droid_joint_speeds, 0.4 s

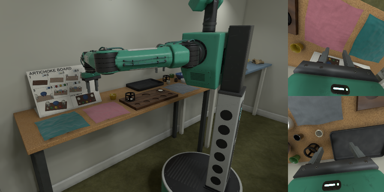R joints 86 61 -92 105 87 -86 57, 564 -354 138, 0 0 -100, 24 97 0, 88. L joints 88 57 -93 88 89 -85 23, 635 396 144, 0 0 -100, 15 99 0, 46. Torso joints 629. Base. Camera -270 1142 523, 53 -77 -35, -83 -56 -1

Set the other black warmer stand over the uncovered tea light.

[-0.06, 0.27, 0.08, -0.28, 0.03, 0.00, -0.44, 0.20, 0.00, 0.00, 0.00, 0.00, 0.00, 0.00, 0.00, 0.58, 0.002, 0.000, 0.000, 0.000]
